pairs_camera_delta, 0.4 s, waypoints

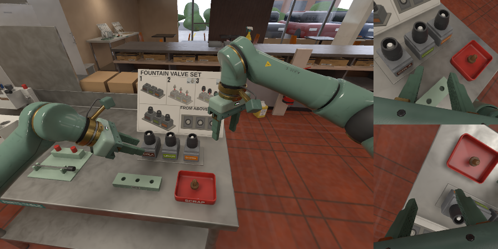R 116 21 471, 1 80 59, -83 34 -45, 63. L -151 66 464, 61 35 71, 52 49 -70, 40. Base. Head -7 36. Camera 485, 0 -80 -59

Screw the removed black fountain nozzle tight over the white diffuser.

done
